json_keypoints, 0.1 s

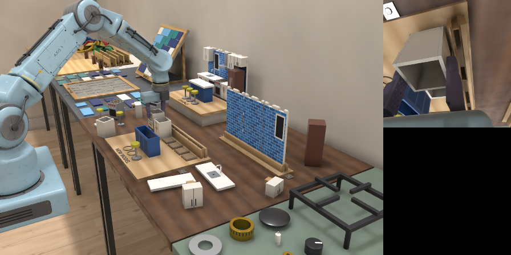R 615 229 89, -1 0 -100, 100 0 -1, 49. Base. Camera 88 -997 568, 44 82 -38, 88 -48 -2
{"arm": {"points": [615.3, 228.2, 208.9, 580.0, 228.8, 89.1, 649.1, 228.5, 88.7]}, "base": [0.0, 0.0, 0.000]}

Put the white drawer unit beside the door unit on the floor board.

{"arm": {"points": [614.7, 226.1, 204.9, 582.6, 227.7, 85.1, 645.9, 227.5, 84.8]}, "base": [0.0, 0.1, 0.000]}
